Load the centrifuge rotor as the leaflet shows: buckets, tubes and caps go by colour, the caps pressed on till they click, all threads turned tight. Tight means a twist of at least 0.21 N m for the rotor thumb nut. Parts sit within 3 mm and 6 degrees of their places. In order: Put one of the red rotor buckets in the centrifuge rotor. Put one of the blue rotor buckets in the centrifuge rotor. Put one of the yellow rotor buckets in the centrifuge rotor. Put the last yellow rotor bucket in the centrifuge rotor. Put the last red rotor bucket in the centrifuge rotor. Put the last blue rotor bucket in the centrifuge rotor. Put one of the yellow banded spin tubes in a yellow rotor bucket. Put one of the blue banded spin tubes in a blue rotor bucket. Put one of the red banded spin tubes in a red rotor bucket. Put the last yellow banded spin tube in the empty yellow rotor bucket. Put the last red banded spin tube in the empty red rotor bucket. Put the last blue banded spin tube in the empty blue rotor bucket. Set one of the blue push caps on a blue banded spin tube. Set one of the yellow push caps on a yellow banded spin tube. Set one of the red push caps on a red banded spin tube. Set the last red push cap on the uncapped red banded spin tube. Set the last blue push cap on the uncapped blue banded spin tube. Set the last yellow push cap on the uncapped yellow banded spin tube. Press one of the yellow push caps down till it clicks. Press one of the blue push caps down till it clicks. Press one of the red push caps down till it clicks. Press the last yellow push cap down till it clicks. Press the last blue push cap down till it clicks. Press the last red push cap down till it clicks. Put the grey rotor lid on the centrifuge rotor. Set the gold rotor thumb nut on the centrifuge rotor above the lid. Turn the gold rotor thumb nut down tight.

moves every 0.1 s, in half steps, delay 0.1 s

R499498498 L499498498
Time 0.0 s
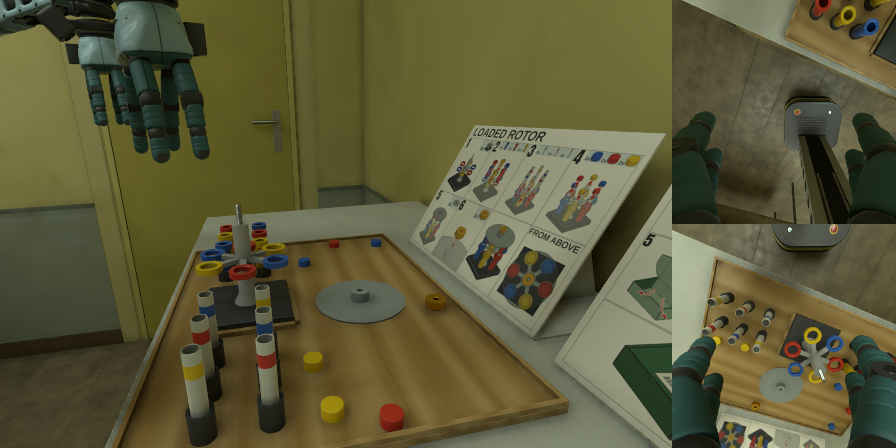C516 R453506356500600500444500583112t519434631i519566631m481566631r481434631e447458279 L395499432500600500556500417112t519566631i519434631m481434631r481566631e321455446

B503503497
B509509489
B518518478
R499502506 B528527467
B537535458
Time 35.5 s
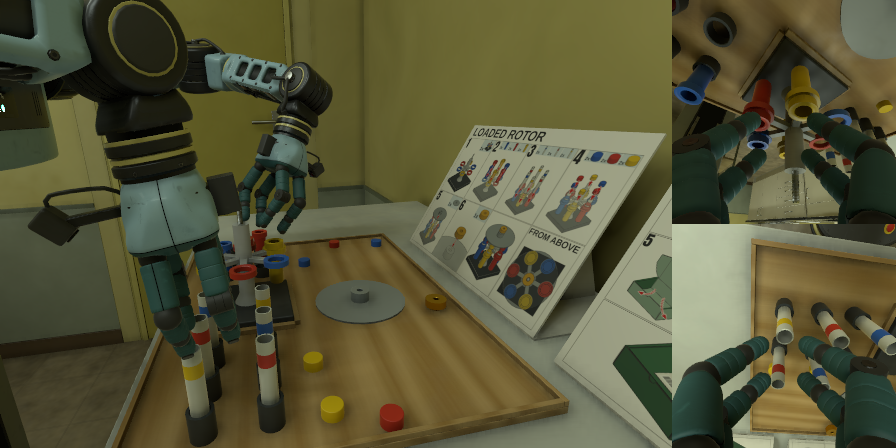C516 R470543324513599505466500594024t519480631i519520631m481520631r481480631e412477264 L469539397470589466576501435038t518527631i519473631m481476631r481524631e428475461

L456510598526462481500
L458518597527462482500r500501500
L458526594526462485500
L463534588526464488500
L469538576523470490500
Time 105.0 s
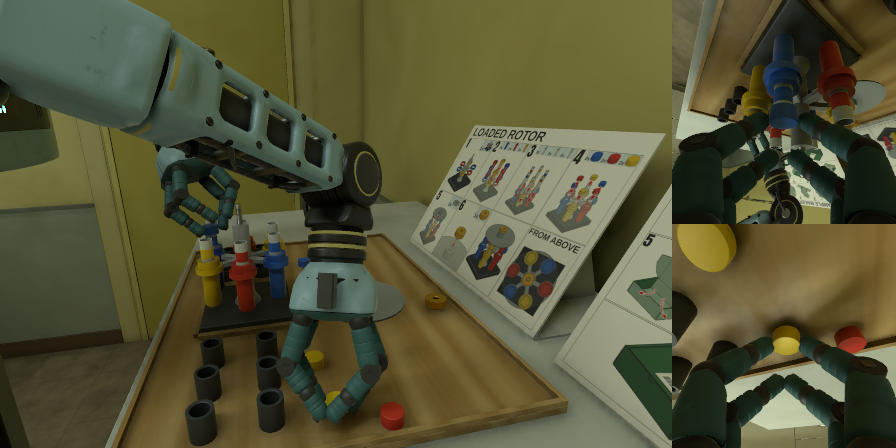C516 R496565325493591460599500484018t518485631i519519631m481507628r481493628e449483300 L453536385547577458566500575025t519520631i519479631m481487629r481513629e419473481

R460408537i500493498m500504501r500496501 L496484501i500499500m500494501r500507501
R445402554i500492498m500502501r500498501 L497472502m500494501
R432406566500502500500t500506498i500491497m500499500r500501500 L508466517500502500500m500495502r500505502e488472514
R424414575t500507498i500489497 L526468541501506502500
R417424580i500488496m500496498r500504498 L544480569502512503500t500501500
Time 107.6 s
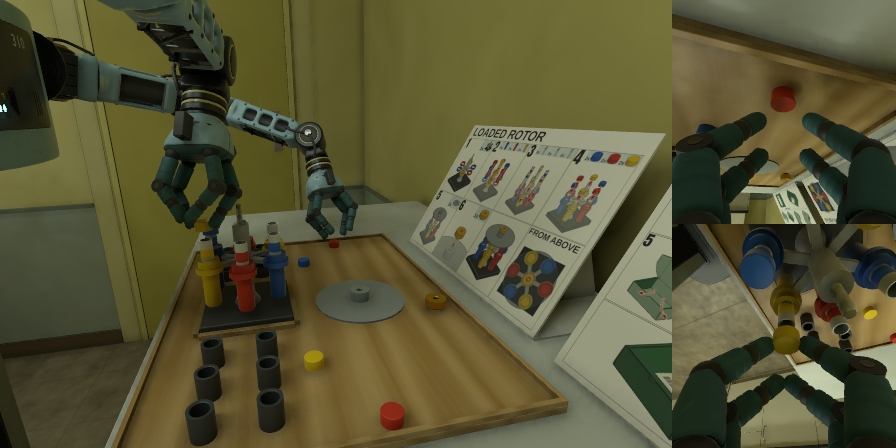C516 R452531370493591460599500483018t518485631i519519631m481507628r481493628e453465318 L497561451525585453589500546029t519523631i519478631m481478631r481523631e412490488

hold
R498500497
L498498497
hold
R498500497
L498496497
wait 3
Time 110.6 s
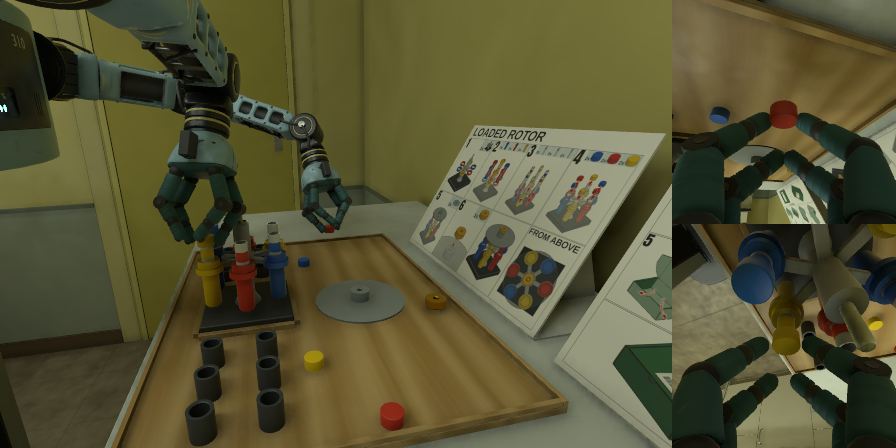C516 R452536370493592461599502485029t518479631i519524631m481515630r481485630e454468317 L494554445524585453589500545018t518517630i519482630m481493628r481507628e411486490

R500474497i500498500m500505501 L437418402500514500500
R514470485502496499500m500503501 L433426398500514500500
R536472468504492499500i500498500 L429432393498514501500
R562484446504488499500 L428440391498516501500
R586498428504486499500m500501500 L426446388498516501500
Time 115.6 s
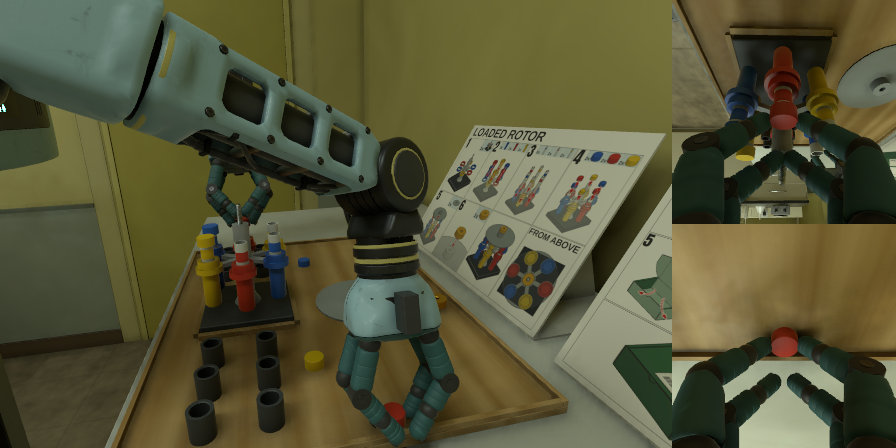C516 R512567322506596473598500522019t518483631i519518631m481509629r481491629e449483300 L461536393513586450597499523018t518517630i519482630m481493628r481507628e416469484

R476424521m500498499 L497500500500494500500t500504500i500496500m500496500r500504500
R459406536t500507498 L498496501t500504500i500496500m500496500r500505500
R442402553 L498492501m500496500
R431408564500500500500 L497482502t500501500i500499500m500491502r500509502
R422416573e494460492 L497470502m500490502r500509502
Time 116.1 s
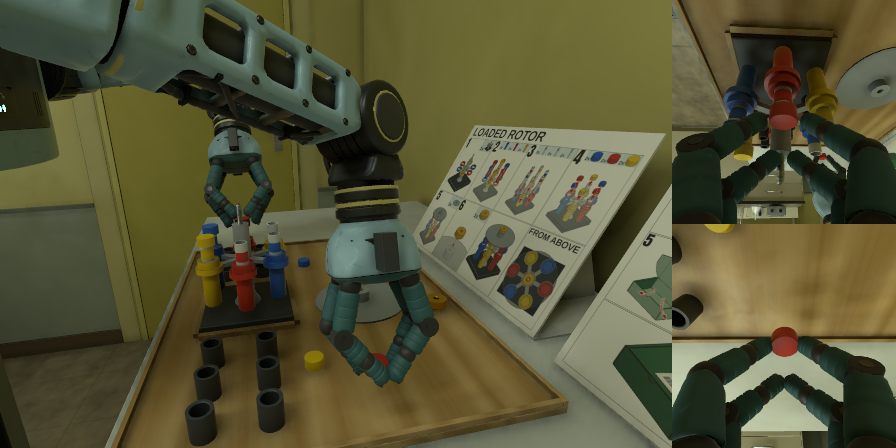C516 R507554327506596473597500522019t518483631i519518631m481507628r481493628e447476295 L461536393514586450597499525028t518522631i519478631m481489628r481511628e416468484

R417424580e497464500 L505466514504498502500t500501500m500491502r500509502
R413430583e503466510 L521472532512496503500m500494502r500506502
R409438586e506468518 L539492556522494506500
R408444587 L554520575529494508500m500498501r500502501
R406452588 L559548586533492510500
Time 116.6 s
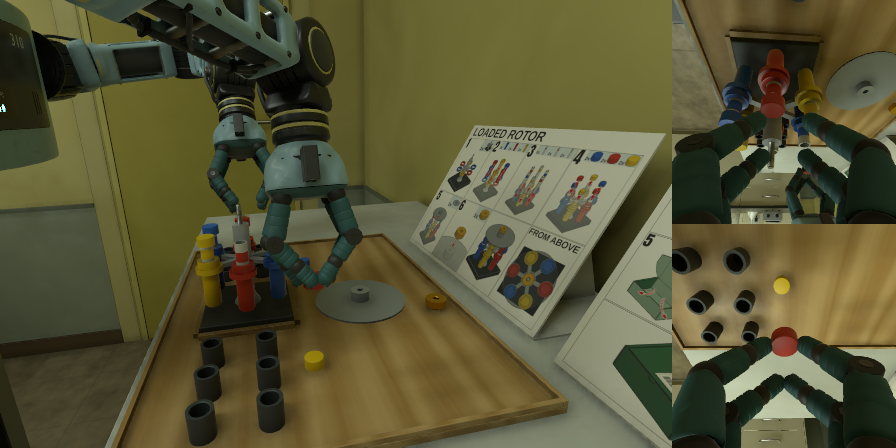C516 R491538342507596473597499522019t518483631i519518631m481507628r481493628e446469294 L464531397514588455596499527029t518523631i519478631m481479631r481521631e416466484

R406456591 L562568589533492510500r500501500
R409466589 L559584586533492510500
R414478582 L556594581530492510500
R428492567 L548600571526492508500
R449506546 L538602557522494506500
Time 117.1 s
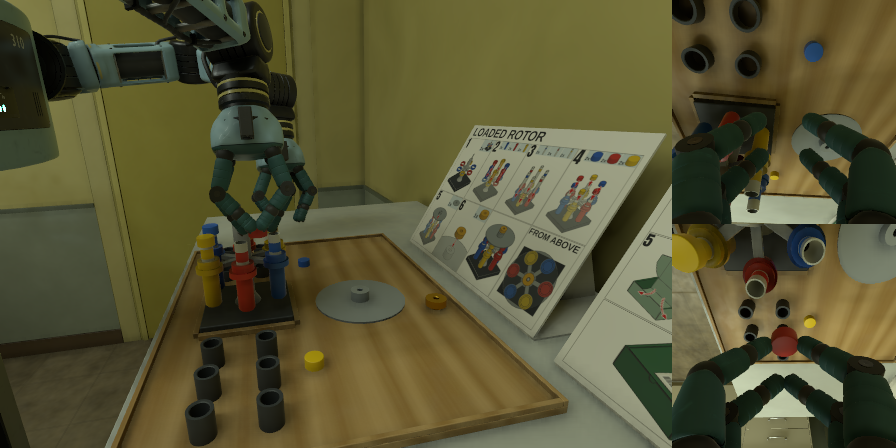C516 R473530360507596473597499522019t518483631i519518631m481507628r481493628e449464302 L477545415508597476595500531029t518523631i519478631m481478631r481522631e420469479

R469512526 L526592541518496504500
L514572522
R492504503 L506548511
hold
hold
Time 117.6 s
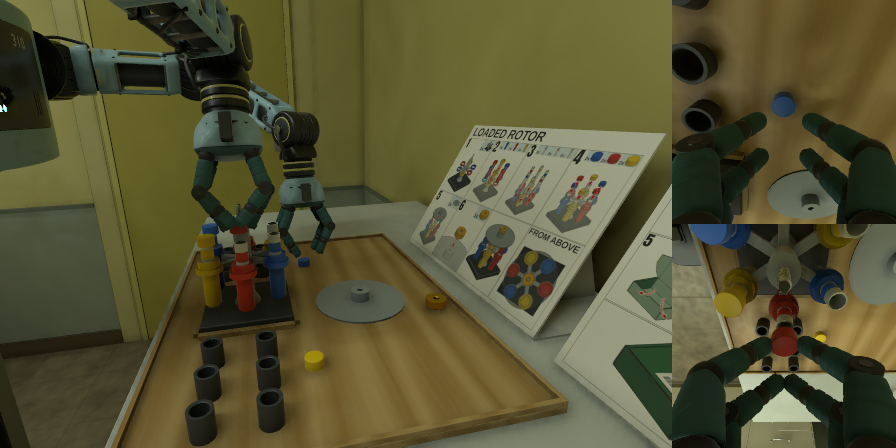C516 R467531366506596473598500522019t518483631i519518631m481507628r481493628e451465307 L483562423504599487594500534029t518523631i519478631m481478631r481523631e424478473

hold
L497500500
hold
hold
hold
R497500500
hold
R499500498
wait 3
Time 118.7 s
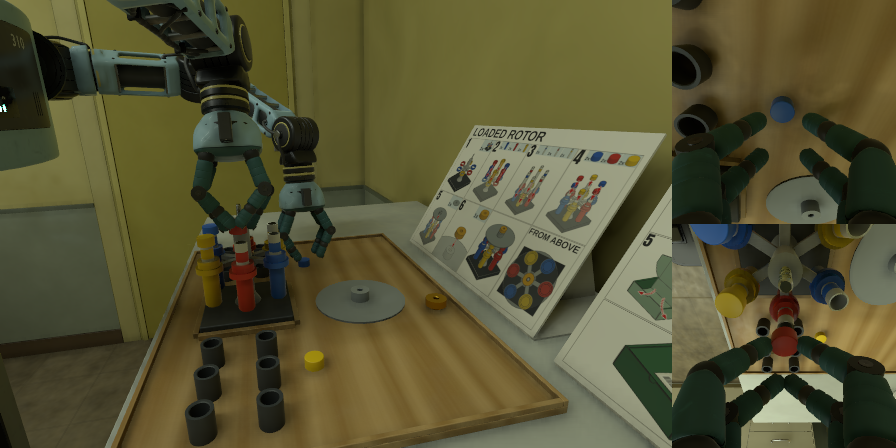C516 R467531366506596473598500522019t518483631i519518631m481507628r481493628e451465306 L483563423505599487594500534029t518523631i519478631m481478631r481523631e424478473

R498506501502500499500 L498502497500498500500
R498516501503500498500 L498508497500496500500
R498524501 L498518497
R497528500 L496524498
R498524501500500497500 L497524500
R498518501 L497518500t500495500i500505500m500505500r500494500
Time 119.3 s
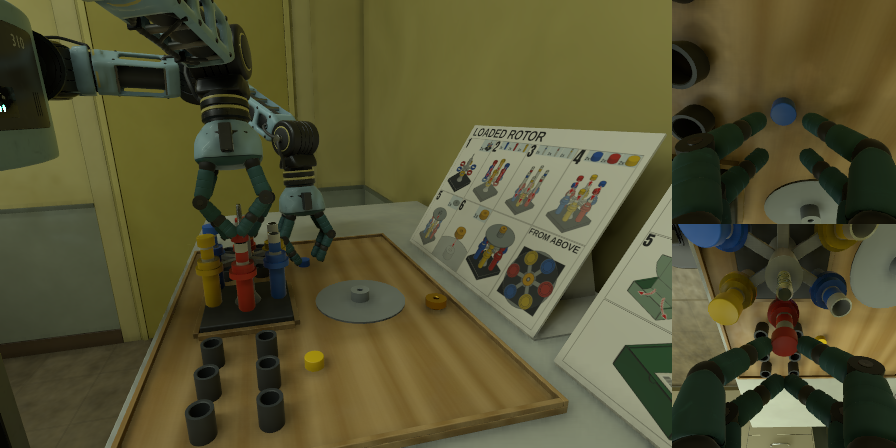C516 R467535366507596475598499522019t518483631i519518631m481507628r481493628e451466306 L483566423505599487593500536029t518523631i519478631m481478631r481523631e424480472

Lt500489500i500511500r500489500
R497504500 L497504500500502500500m500505500r500490500
Lt500501500i500499500m500505500r500495500
Lm500505500r500497500
Lt500497499i500503499m500501500
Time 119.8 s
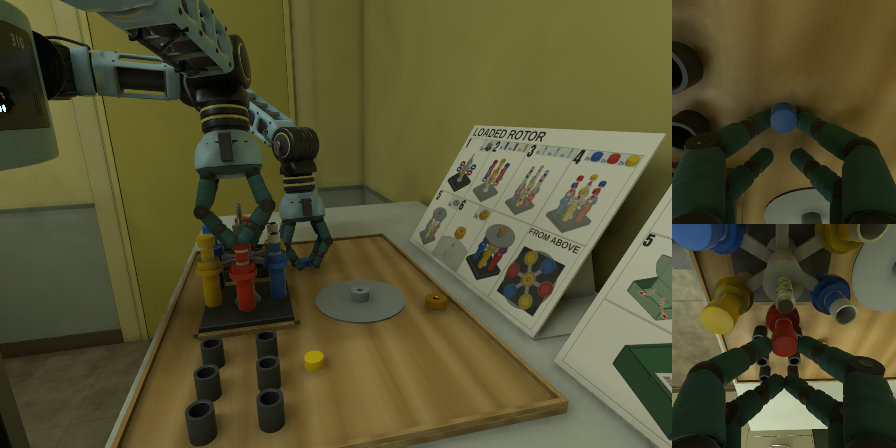C516 R467537366508596475597498522019t518483631i519518631m481507628r481493628e451467306 L483568422505599487594500535020t518517632i519482632m481483631r481513631e424481471

Lt500492499i500508498m500504498r500494498
Lt500489498i500513497m500508496r500490496
Lt500490497i500515495m500510496r500490495
hold
Rt500505498i500491497m500499499r500501499 L497496500m500504498r500496498
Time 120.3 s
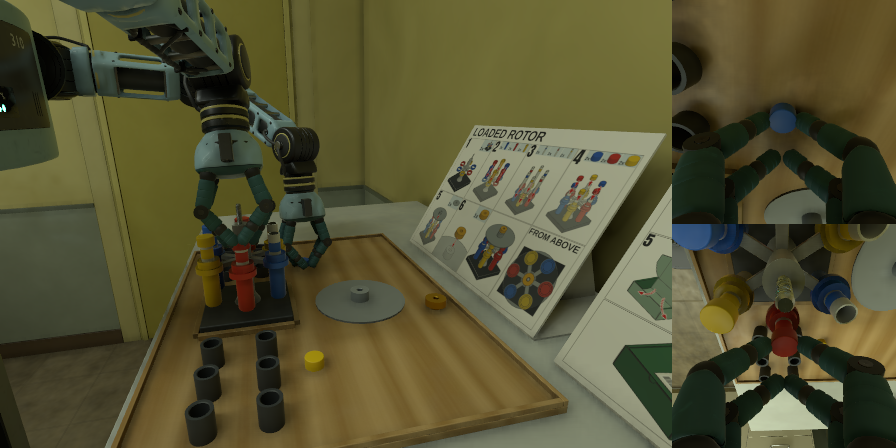C516 R467537366508596475597498522019t518483631i519518631m481507628r481493628e451467306 L483568422505599487594500535018t518516631i519482631m481491628r481505628e424481471

R499500498500502500500t500501500i500498500m500499500r500501500 L497484500t500492497m500503499
R497500500500504500500t500498500i500502500m500502500r500498500 L499462496e500478503
R497500500500506500500t500496500i500504500m500504500r500496500 L504432485e503464498
R497498500t500494500i500506500m500509501r500491501 L508406467e504454489
R497494500t500494500m500511502r500489502 L512394446e510452473
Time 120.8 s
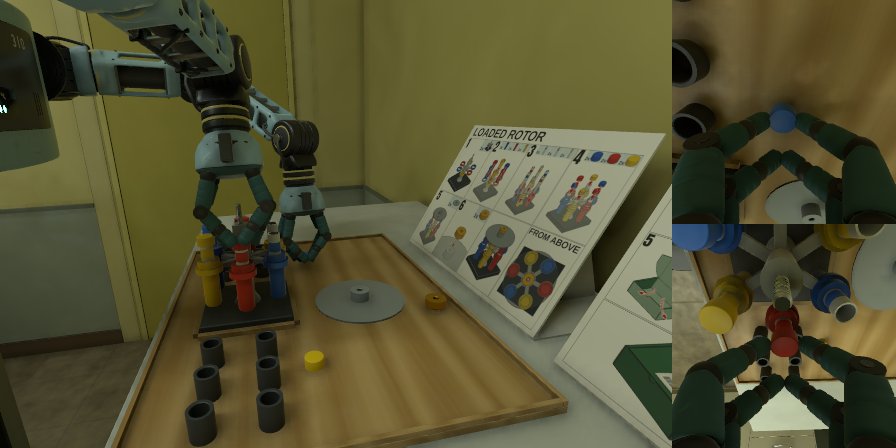C516 R467537366507596475598498520023t518481631i519520631m481508628r481492628e451468306 L483563422505599487594500535018t518516631i519482631m481492628r481505628e424478472

R497488500500502500500t500498500i500501500m500510502r500489502 L513396428e517456452
R497478500m500508502r500492502 L511404412
R496464491503500500500r500495501 L507412400
R489452468510498503500r500497501 L498422391
R481446442518498504500 L489432386
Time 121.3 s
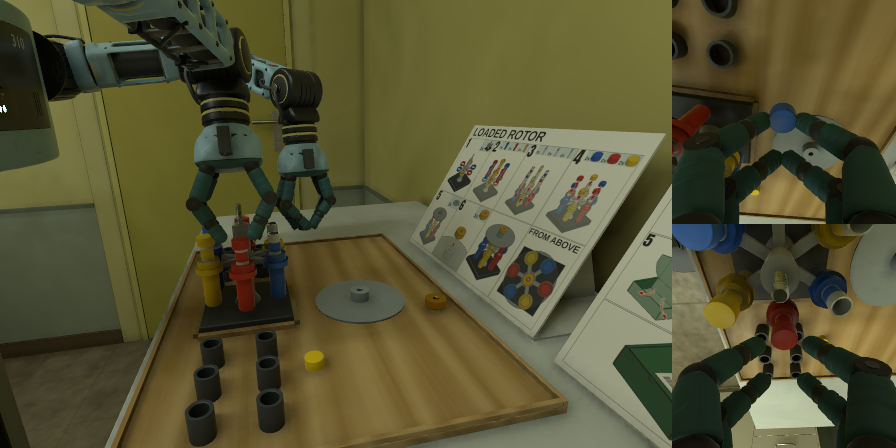C516 R467534366507597475598498519030t518477631i519523631m481521630r481479631e451466306 L486543407505599487594500535018t518516631i519482631m481492628r481505628e427469463

R472454413525498506500 L478442381
R469466398529498508500e411510362 L468452381
R469482398529496508500e401520372 L461468392
R472496413526496508500 L461482409
R479506438518498507500 L468498437
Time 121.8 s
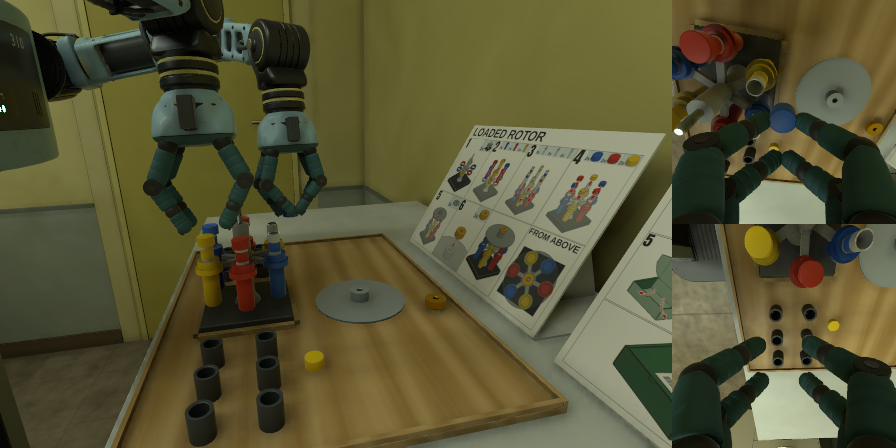C516 R462526350503600491598499521029t518477631i519523631m481522631r481478631e437467282 L482532383505599488594500535018t518516631i519482631m481492628r481505628e429464447

R485512464511498504500 L478508464
hold
hold
R497500500
hold
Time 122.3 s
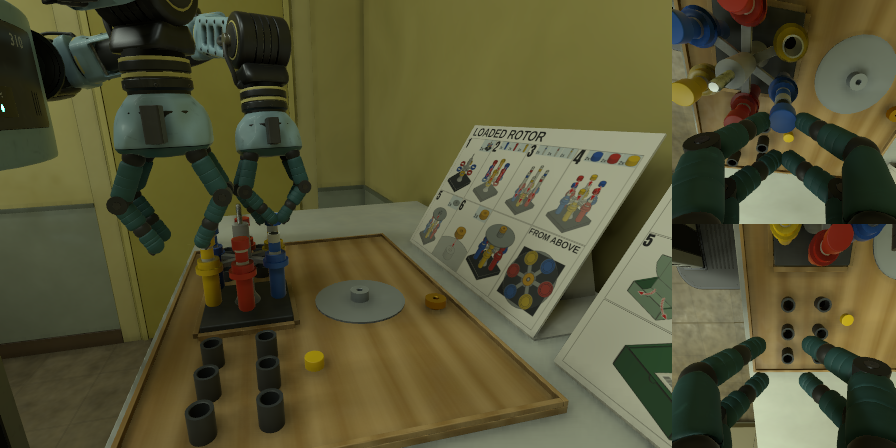C516 R459528342500600500598499522029t518477631i519523631m481522631r481478631e427470273 L478532375505599487594500535018t518516631i519482631m481492628r481505628e429464442

hold
L497506502496502501500
L498514504494502502500
L496522505494502502500
L496528505
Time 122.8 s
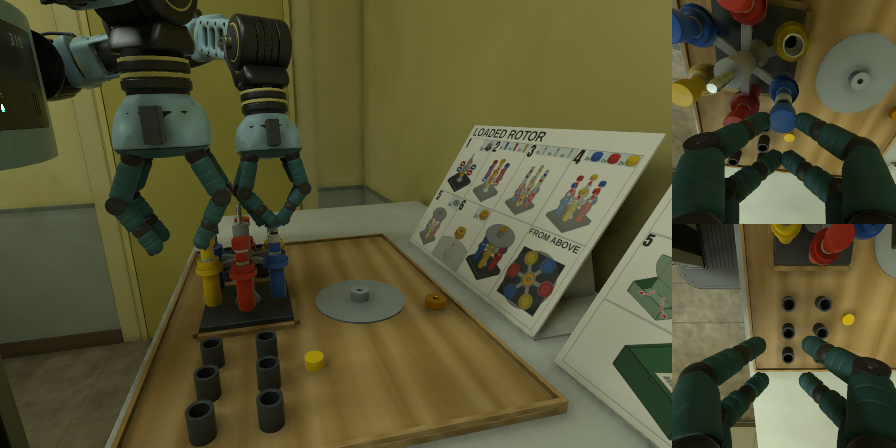C516 R459528342500600500598500522029t518477631i519523631m481522631r481478631e426470273 L478533375504599486594501534018t518516631i519482631m481492628r481505628e429465443

L497524502
L497518502498500501500
hold
L497504502
hold
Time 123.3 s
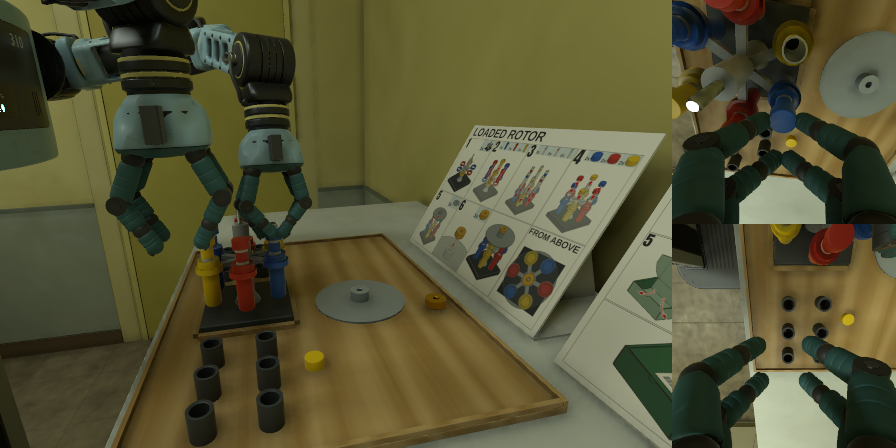C516 R459528342500600500598500522029t518477631i519523631m481522631r481478631e426470273 L478538375503599484594503534018t518516631i519482631m481492628r481505628e430468443

hold
L498500501499502498500t500496499i500507498m500502499r500498499
L497500500499504498500t500500501i500501500m500499500r500499500
Lt500502500i500498500m500498500r500502500
L496498501500504500500t500504500i500496500m500496500r500505500
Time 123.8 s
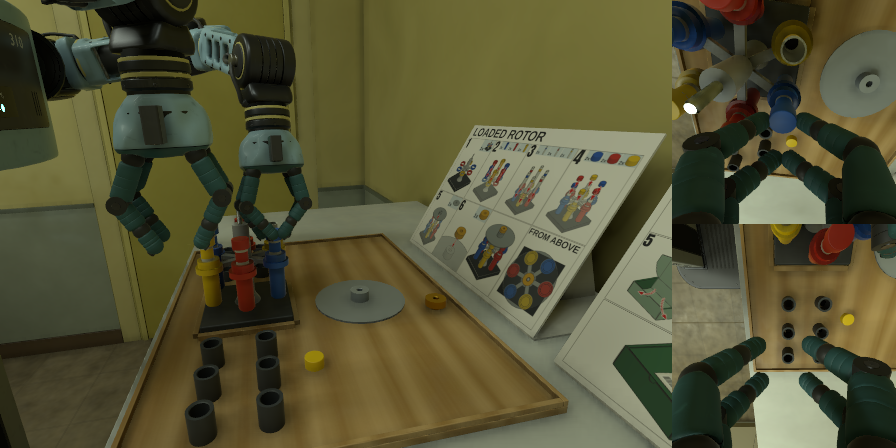C516 R459528342500600500598500522029t518477631i519523631m481522631r481478631e426470273 L478538375503599484594502533020t518517632i519481632m481491629r481505628e430468443

L497496502t500506499i500493499m500491501r500512501
L497488502t500506499m500490501r500513502
L498474504t500503500i500499500m500491502r500512503
R498498501 L497458510t500504500i500498500m500490502r500512502
R507496502494500499500 L495438534503500500500t500507500i500495500m500488501r500513501
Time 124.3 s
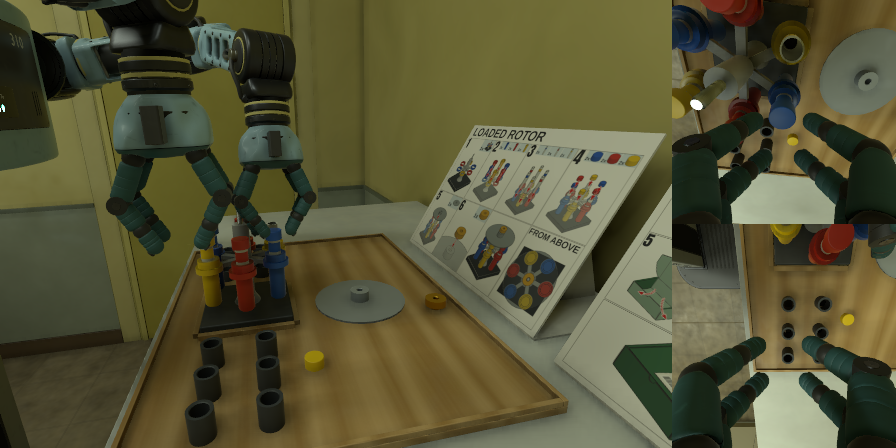C516 R459528342500600500598500522029t518477631i519523631m481522631r481478631e426470273 L478536375503599484595503532032t518524631i519475631m481481630r481519630e430467444

R522496503490498497500 L495424564506500501500i500494500m500490501
R548510507482494496500 L496424598506500501500
R568528511475492494500 L497432620508500501500r500503500
R584548512470490493500 L497446632508498501500
R590560513467490490500 L496456638510498503500
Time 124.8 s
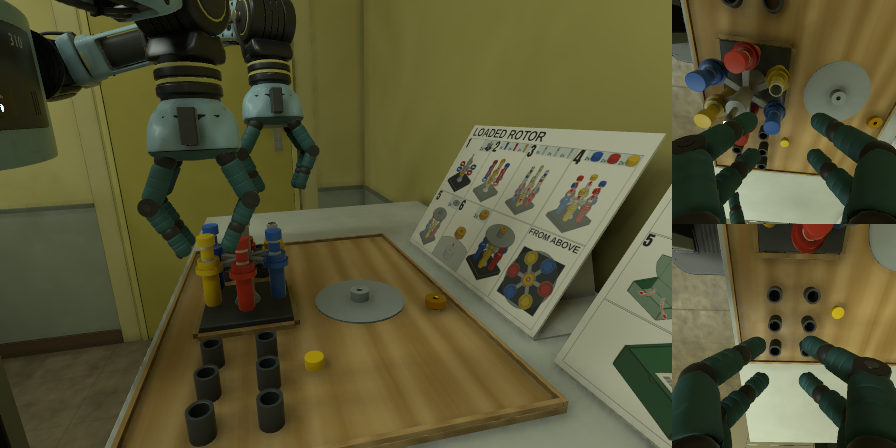C516 R468530342502599490597500525029t518477631i519523631m481522631r481478631e432469278 L477522391503599487595501532044t518530631i519470631m481470631r481530631e427459455

R588572511469490488500e566508581 L493464640511498504500
R583580510469490488500e560510583 L494470642512498503500
R576590508472490489500e554520585 L494478645512498503500
R569594508474490489500e546532581 L494484645511498502500e460490570
R553596508480492490500 L495496636510498503500
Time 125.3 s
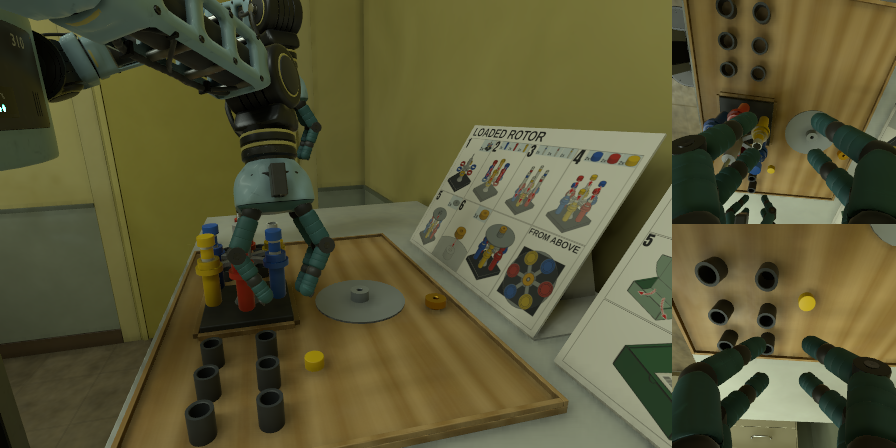C516 R486546344509595469595501531029t518477631i519523631m481522631r481478631e446471294 L477515419502600494594500533044t518530631i519470631m481470631r481530631e420455472

R539588506487494492500 L494504622510498503500
R521572502492496493500 L496516591
R510550500 L496520558507500502500
R502528499 L496516528
L496508511503500500500
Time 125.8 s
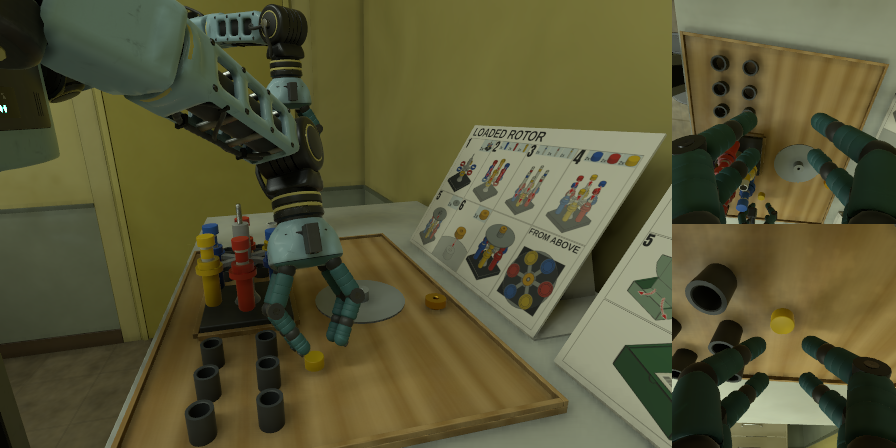C516 R493561344514591462594500534029t518477631i519523631m481522631r481478631e451478304 L476517440500600499594500534044t518530631i519470631m481470631r481530631e413455483

L497502502
R498500501500500500500
hold
hold
hold
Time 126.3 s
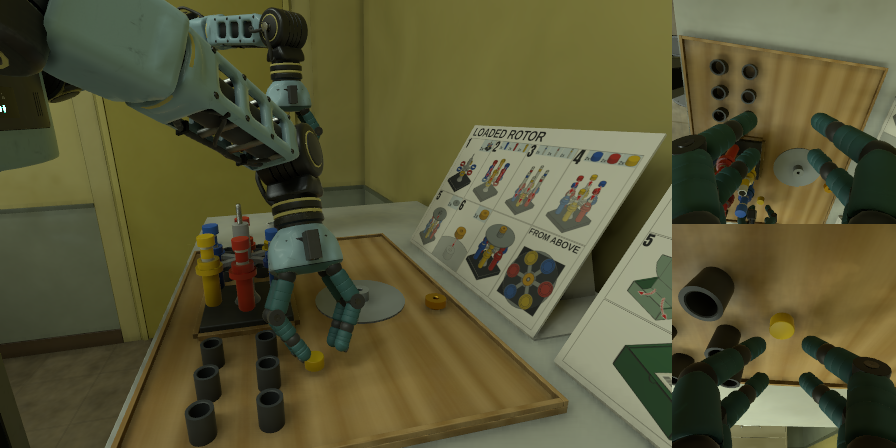C516 R493562344514591462594500534029t518477631i519523631m481522631r481478631e451479305 L476518440500600500594500534044t518530631i519470631m481470631r481530631e413456484

R497504500500498500500
R496508498500496500500
R496518498
R496524498
R497524500
R497518500t500506500i500493500m500495501r500505500
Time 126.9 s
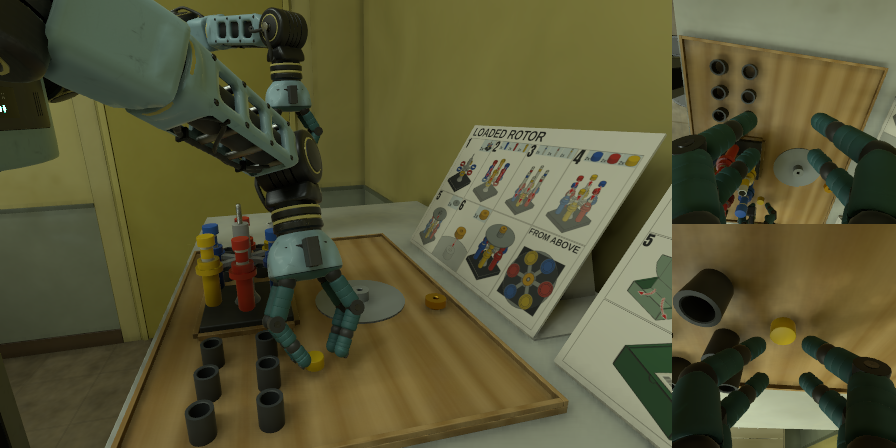C516 R492565344515591462593500536029t518477631i519523631m481522631r481478631e451480305 L476518440500600500594500534044t518530631i519470631m481470631r481530631e413456484

R498510501502502499500t500511500i500489500m500490501
Rt500505500i500494500m500493500r500505500
R497502500500502500500t500501500i500498500m500494500r500505500
Rt500499499i500499499r500505500
Rt500502500i500497499m500499500r500503500
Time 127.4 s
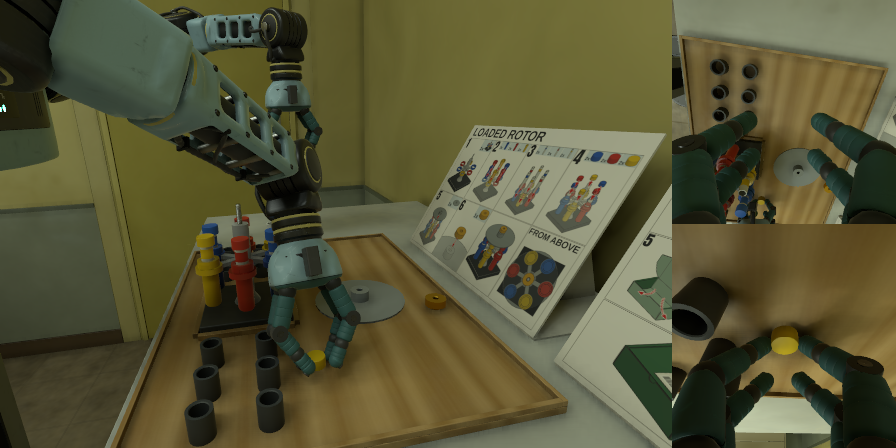C516 R493567344515591462594499535021t518482632i519519632m481514631r481483631e451481306 L476518440500600500594500534044t518530631i519470631m481470631r481530631e413456484

Rt500506498i500492497m500495498r500504498
Rt500509497i500487496m500490496r500508496
Rt500510497i500485495m500489495r500509496
hold
Rm500496498
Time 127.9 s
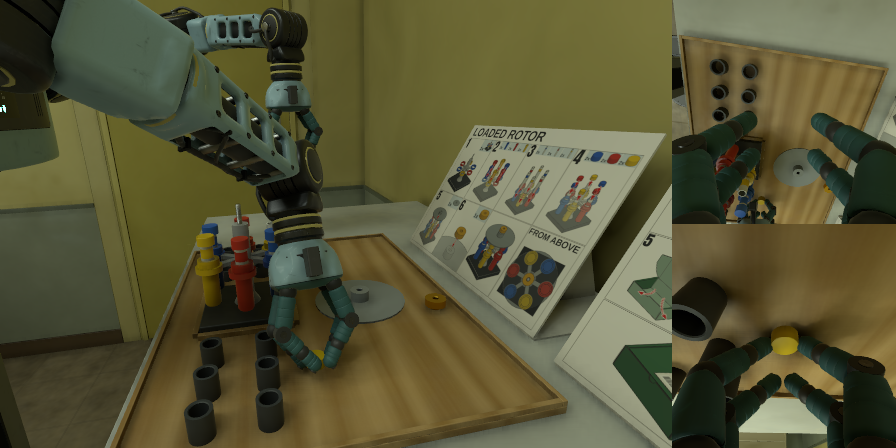C516 R493567345515591462594500535018t518484631i519518631m481506629r481491628e451481306 L476518440500600500594500534044t518530631i519470631m481470631r481530631e413456484

Rr500503499
hold
hold
R496486498
R497466500
R495430506t500507497i500488496m500499499r500501499
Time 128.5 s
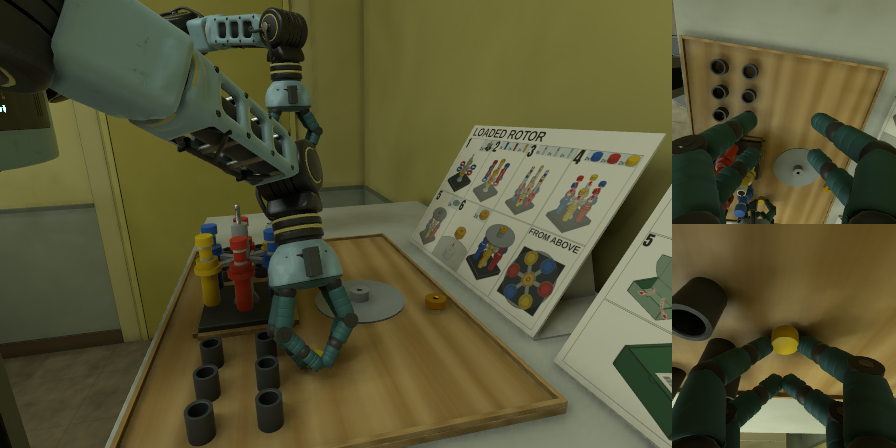C516 R492567344514591462594500535018t518484631i519518631m481505628r481492628e451481306 L476518440500600500594500534044t518530631i519470631m481470631r481530631e413456484

R492400516500498500500t500505499i500492498m500502501r500498501
R484384535500496500500t500504499m500503501r500497501
R475382554500492500500t500505498i500491497m500501500r500499500
R467392572498488501500t500506498i500489497m500499500r500501500
R463402588498486501500t500507497i500488496m500497499r500503499
